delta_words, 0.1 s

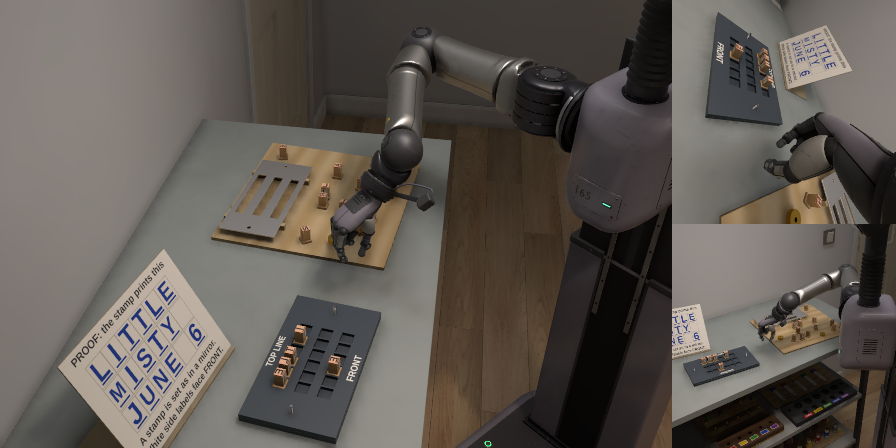R 30 861 1046, 0 100 0, -88 0 -47, 11, tips 13 23 104, 13 56 106, 5 36 62, -8 34 55. Base. Camera 935, 0 61 80, 100 0 0

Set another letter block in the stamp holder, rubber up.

R left 1 down 1 near 2 tipaway 0 open 1t500500500i500500500m500500500r500499500 B492493500
